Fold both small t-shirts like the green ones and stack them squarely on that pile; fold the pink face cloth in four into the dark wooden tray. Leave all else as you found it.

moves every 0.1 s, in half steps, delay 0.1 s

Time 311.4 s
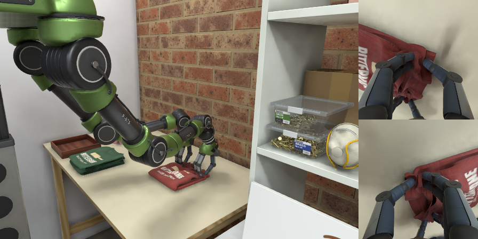C516 R525642526479597484415474454015t500484645i512516647m488516647e471585456 L502642554484598487564520574018t500518645i512484647m488483647e420587516

R492502497497500503500t500505500i500494500m500495500 L494504493t500496500i500505500m500505500
R492504497496500505500t500505500i500494500m500494500 L492504493496500505500t500495500i500505500m500505500
R493502495t500505500i500494500m500494500 L492504493t500494500i500506500m500506500
R491502495496500505500t500506500i500493499m500493499 L492504493497500503500t500499500i500507500m500506500
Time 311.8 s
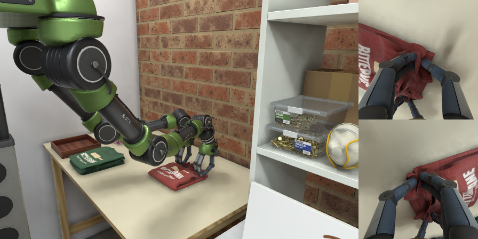C516 R524642525477596482415472455005t500489646i512510648m488512647e471584457 L502642553482597485564523573009t500514646i512489647m488487647e420587516

Rt500501500i500493499m500492499 L494504493499500504500i500507499m500507499
Rt500500499i500492499m500492499 Li500508499m500508499
Rm500492499 Lt500499499i500509498m500508498
Rm500492499 Lm500508499
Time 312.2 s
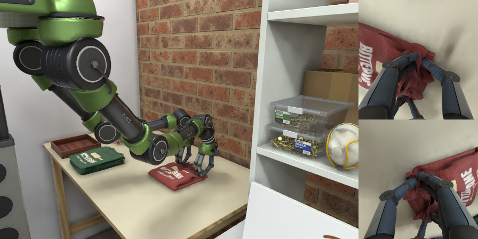C516 R524642525476595481416470455001t500489647i512506648m488509648e472584457 L501642553480597485563525573007t500516646i512492648m488490648e421586516

Rt500510496i500492496m500492496 L496504499t500497499i500504498m500504498
Rt500523489i500484491m500483491 Lt500484493i500513493m500512494
Rt500532481i500476485m500475485 Lt500473486i500522488m500521488
Rt500532479i500475484m500474484 Lt500467481i500527484m500526485
Rt500531480m500475485
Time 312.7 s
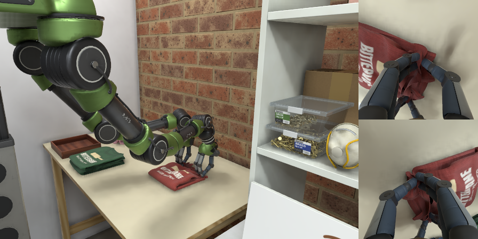C516 R524642525476595481416469455000t500491645i512503647m488505647e472584458 L501642553480597484563525573003t500515645i512496647m488494647e421586516

R497504497
Ri500476485
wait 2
R497494497501500498500 L496494499
R495486496501500496500 L496486499501500498500
R496474494505500493500 L494474498501500496500m500524486
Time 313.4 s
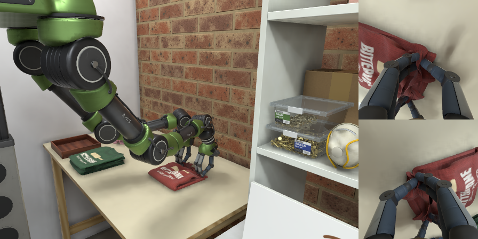C516 R524642525476595481416470455000t500491645i512502647m488505647e472584457 L501642553480597484563525573001t500513644i512496647m488495646e421586516

R494466493505500491500 L494464498502500494500t500471483
R492456493508500490500 L492456497505500493500
R491454490508500490500 L491452495505500493500
R491452490508502490500 L489452494507500494500
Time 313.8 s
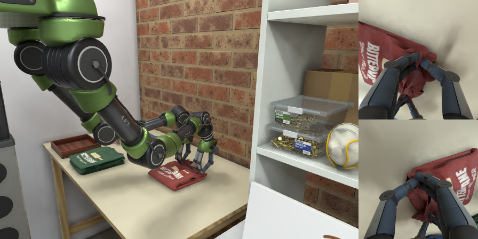C516 R523637524480597484415475454000t500491645i512502646m488505647e469587455 L500637552482597485564523573000t500512644i512496647m488495646e419588515

R491456490505502491500 L488456493505500493500
R491462490505500493500 L488462491505500493500
R490468492505500493500 L490468492504500495500
L491478495503500497500
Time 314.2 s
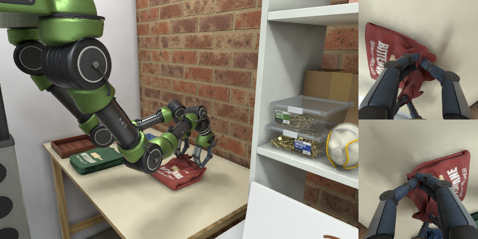C516 R522630523485598488413481454000t500491645i512502646m488504646e467589452 L499630552486598488565518574000t500512644i512496647m488495646e416590514

R495488496
hold
hold
hold
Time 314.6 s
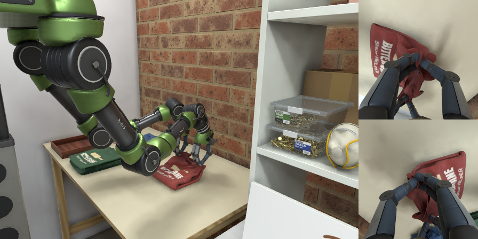C516 R521627522487599489413483453000t500491645i512502646m488504646e465590451 L498627551488599490565516574000t500512644i512496647m488495646e415591513

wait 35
R498492499 L499494497
R498484499e503482503 L499484497e502484501
R500470500e503468503 L501470498e502470501
R499456497e503454503 L500456500e502454501
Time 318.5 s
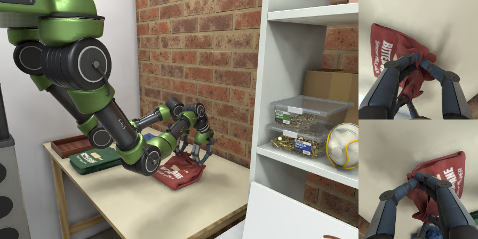C516 R521627522487599489413483453000t500491645i512502646m488504646e466590451 L498627551487599490565516574000t500512644i512496647m488495646e415590513

R499444497e503446503 L498444499e504448501
R499432497e505442504 L498432499e503444503
R498434499e505442504 L498434499e504442501
R498438499e503442503 L498438499e504442501
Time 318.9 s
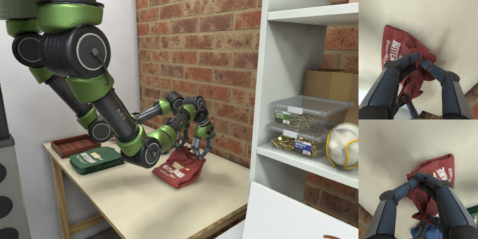C516 R521618522487599489413483453000t500491645i512502646m488504646e466582451 L498618551488599490565516574000t500512644i512496647m488495646e415583513

R498444499e503442503 L498444499e502444501
R498444499e503442503 L498442499e502444501
R498446499e503442503 L498446499e502444501
R499444497e503442503 L499444497e502444501
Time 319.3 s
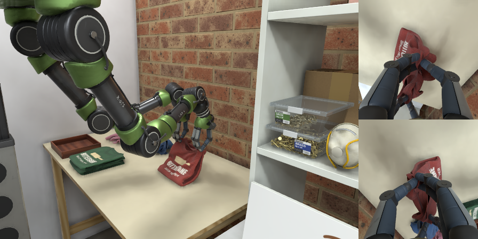C516 R521609522487599489413483453000t500491645i512502646m488504646e466573451 L498609551488599490565516574000t500512644i512496647m488495646e416574513

R499442497e503442503 L499444497e502444501
R499444497e504444501 L499444497e502444501
R498446499e503444503 L498444499e502444501
R498446499e503444503 L498444499e501444503
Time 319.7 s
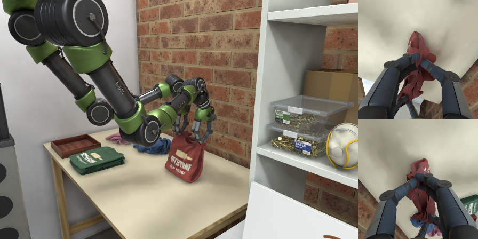C516 R521600522487599489413483453000t500491645i512502646m488504646e466564451 L498600551488599490565516574000t500512644i512496647m488495646e416565513

R498446499e503444503 L498446499e501444503
R498444499e503444503 L498444499e502444501
R499446497e503444503 L498446499e502444501
R499446497e503444503 L498446499e502444501
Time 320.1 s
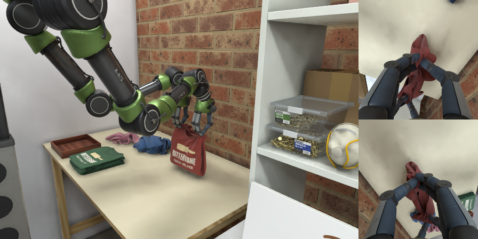C516 R521591522487599489413483453000t500491645i512502646m488504646e466556451 L498591551488599490565516574000t500512644i512496647m488495646e416556513

R499444497e503444503 L498446499e502444501
R498448499e503444503 L499448497e502444501
R498454499e502444501 L499456497e500446500
R498468499e502456501 L499468497e500456500
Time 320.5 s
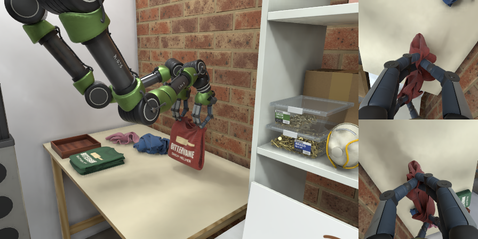C516 R521584522487599489413483453000t500491645i512502646m488504646e466547451 L498584551488599490565516574000t500512644i512496647m488495646e416547513

L496482499
R497492497
hold
hold
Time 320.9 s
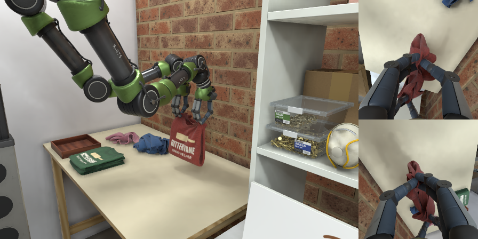C516 R521579522487599489413483453000t500491645i512502646m488504646e466542451 L498579551488599490565516574000t500512644i512496647m488495646e415542513

hold
hold
hold
hold
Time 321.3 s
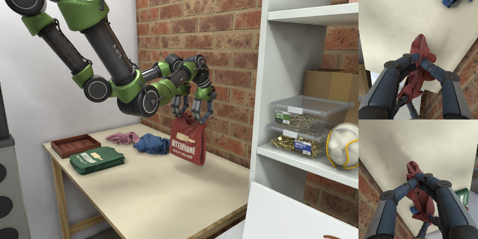C516 R521579522487599489413483453000t500491645i512502646m488504646e465542451 L498579551488599490565516574000t500512644i512496647m488495646e415542513

hold
R482498485 L482496485501500498500
R464498472503500499500 L465496472
R447498459503500497500 L447496459503500497500
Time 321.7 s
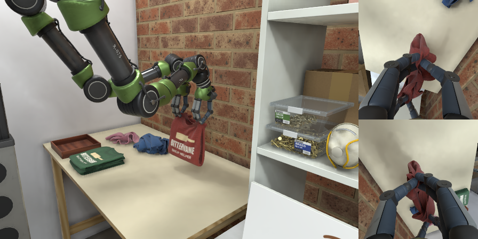C516 R521579522487599489413483453000t500491645i512502646m488504646e465542451 L498579551488599490565516574000t500512644i512496647m488495646e415543513

R439494452 L437496451503500497500
R430494447503500497500 L431496445503500497500
R424496440504500495500 L424496440503500497500
R417498435 L417498435504502495500
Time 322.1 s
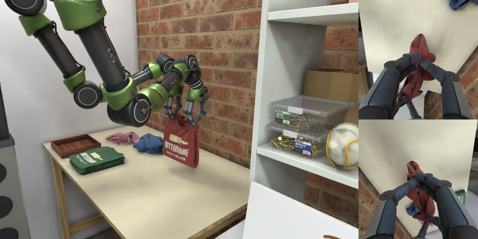C516 R513578516488599491413485453000t500491645i512502646m488504646e458548443 L490579545489599491565514575000t500512644i512496647m488495646e405548508

R411498429504500495500 L410498431504500495500
R404496424504500495500 L402496425504500495500
R397496420504500495500 L397496421504500495500
R394496416504500495500 L394496418504500495500
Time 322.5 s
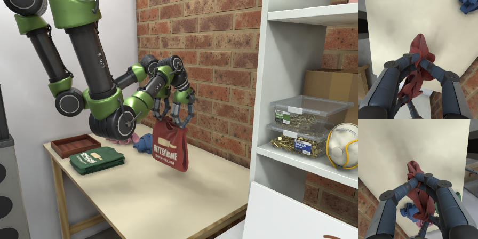C516 R498578504492599494412490453000t500491645i512502646m488504646e448554430 L475578533493600494566509575000t500512644i512496647m488495646e390554501

R394498416504500495500 L394496418504500495500i500525485
R396498419504500495500 L397496420504500495500
R401498423504500495500 L402496424
R407498428504500495500 L409496430503500497500
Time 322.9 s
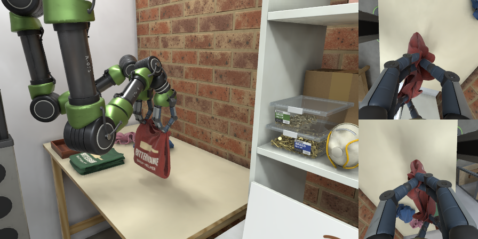C516 R481578491495600496412494453000t500491645i512502646m488504646e438557412 L458578520496600497566505575000t500512644i512496647m488495646e371557496

R416498433 L415496435503500497500
R425498438501500496500 L422498439503500497500
R431498445501500496500 L428498446501500496500
R438498449503500497500 L437498451501500496500
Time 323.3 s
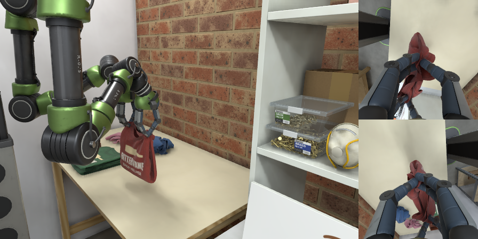C516 R467578480498600498412497452000t500491645i512502646m488504646e433556396 L444577509498600499566502575000t500512644i512496647m488495646e354556495

R446498457503500497500 L445498458
R462498469 L462498471
hold
L492498493500500500500
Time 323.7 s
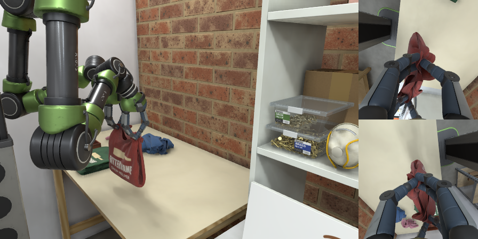C516 R458578473500600500412500452000t500491645i512502646m488504646e434554385 L435577502500600500566500575000t500512644i512496647m488495646e344554498

hold
L498500499
hold
hold
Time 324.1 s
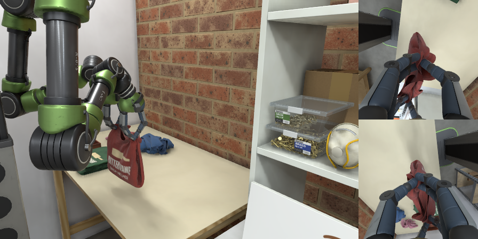C516 R457578472500600500412500452000t500491645i512502646m488504646e434554384 L434577501500600500566500575000t500512644i512496647m488495646e343554498

hold
hold
hold
hold
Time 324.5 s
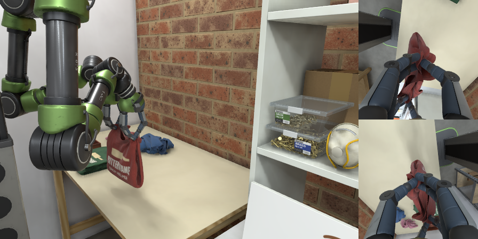C516 R457578472500600500412500452000t500491645i512502646m488504646e434554384 L434577501500600500566500575000t500512644i512496647m488495646e343554498

B500503500
R498498499 B498512500
B496524500
B494536500
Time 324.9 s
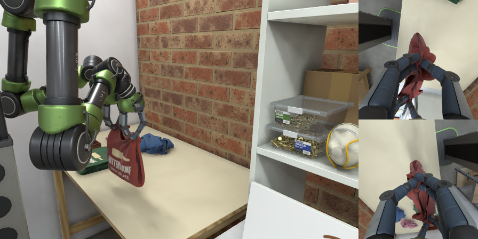C516 R457578473500600500412500452000t500491645i512502646m488504646e433554385 L433577502500600500566500575000t500512644i512496647m488495646e341554500

B493547501
B491554501
B491558500
B491559500
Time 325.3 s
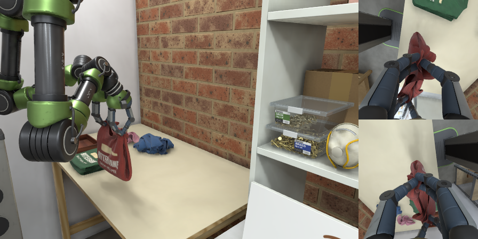C516 R441577487500600500412500452000t500491645i512502646m488504646e419554399 L418577516500600500566500575000t500512644i512496647m488495646e326553513

B491556501
B492551501
B493543500
B495534500
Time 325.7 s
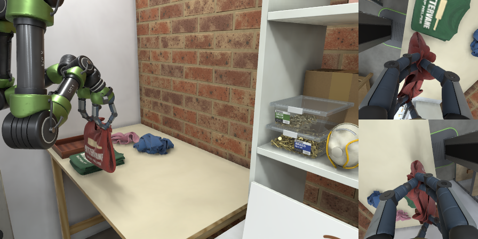C516 R422577504500600500412500452000t500491645i512502646m488504646e400554415 L399577533500600500566500575000t500512644i512496647m488495646e309554529

B496522500
B498510500
hold
hold
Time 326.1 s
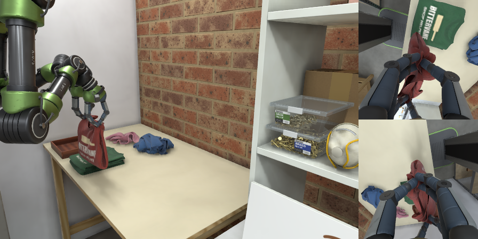C516 R414577511500600500412500452000t500491645i512502646m488504646e392554422 L391577540500600500566500575000t500512644i512496647m488495646e301554537

B500501500
B500503500
B500505500
B499506500
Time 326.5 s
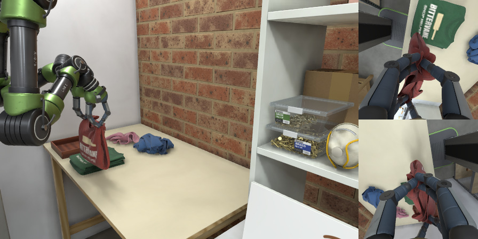C516 R415578510500600500412500452000t500491645i512502646m488504646e392554423 L392577539500600500566500575000t500512644i512496647m488495646e301554537

B499507500
B499507500
B499507500
B498507500
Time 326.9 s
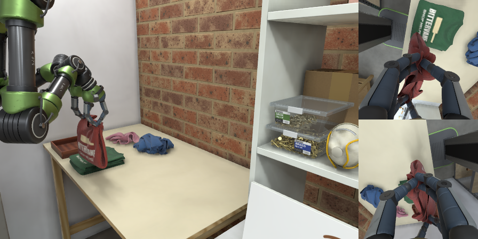C516 R412577513500600500412500452000t500491645i512502646m488504646e390554425 L389577542500600500566500575000t500512644i512496647m488495646e298554539

B498508500
B499509500
B499509500
B499510500
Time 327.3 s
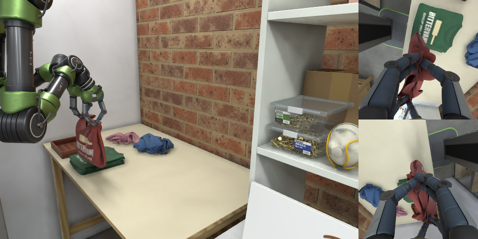C516 R410577515500600500412500452000t500491645i512502646m488504646e387554427 L387577544500600500566500575000t500512644i512496647m488495646e296554541

B498510501
B498510501
B498510500
B499511499
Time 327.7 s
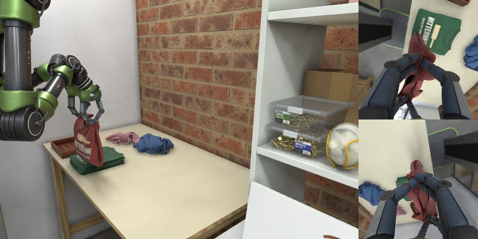C516 R407577518500600500412500452000t500491645i512502646m488504646e384554430 L383577547500600500566500575000t500512644i512496647m488495646e292554544

B499511500
B498511500
B498510500
B498510500
